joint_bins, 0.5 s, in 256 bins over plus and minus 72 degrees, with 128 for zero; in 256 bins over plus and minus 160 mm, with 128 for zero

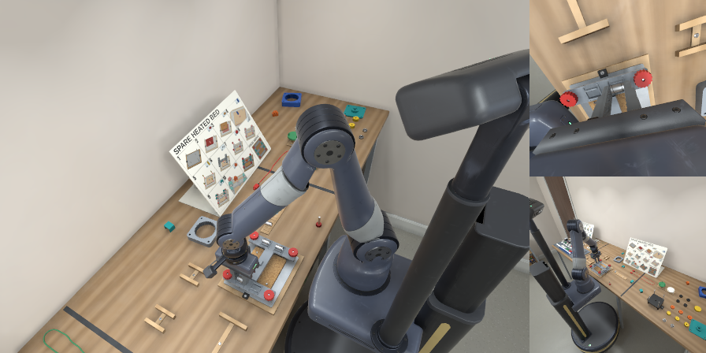R joints -34 28 109 0 43 124, 356 197 884, 0 0 -100, 100 0 0, 24. Torso joints 480. Base. Camera 13 554 1753, 39 -60 -70, -87 -49 -6

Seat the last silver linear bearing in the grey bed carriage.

129 127 127 128 131 127 71 128 128 128 128
